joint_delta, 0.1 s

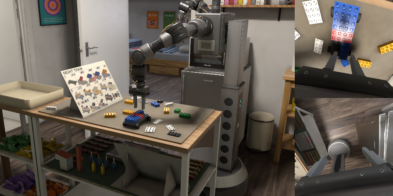R joints 118 35 -98 132 -80 22 -172, 404 -215 352, 0 0 -100, 0 -100 0, 110. L joints 80 97 -113 80 -57 7 -15, 227 741 91, 0 0 -100, 100 -1 0, 40. Torso joints 822. Base. Camera -608 2131 637, 47 -83 -29, -87 -49 0

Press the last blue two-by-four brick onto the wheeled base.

R500500500499500500499500 L496513525557482471439500 B500500500
